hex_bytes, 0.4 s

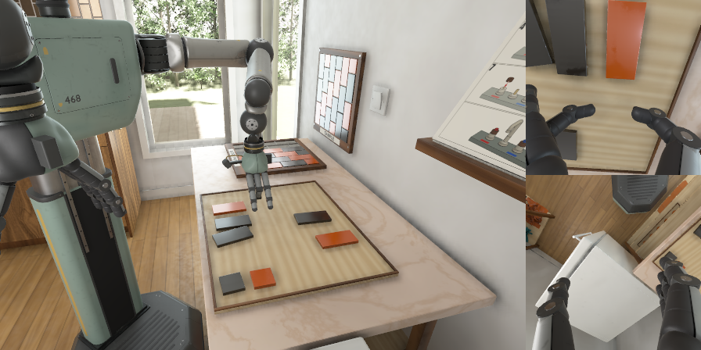R -267 230 316, 0 100 0, 51 0 86, 126, tips 0 -75 145, 23 74 147, 0 74 147, -23 74 147. L -26 462 816, 0 100 -1, -24 1 97, 47, tips 0 33 129, 23 -102 129, 0 -32 130, -23 -102 129. Base. Camera 520, 0 44 90, 100 0 0

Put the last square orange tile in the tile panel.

8007FA8028008008000008008008008008008008008008008008008008C73868117EC8017FC9FE800800800800800800800800800800800800800800800
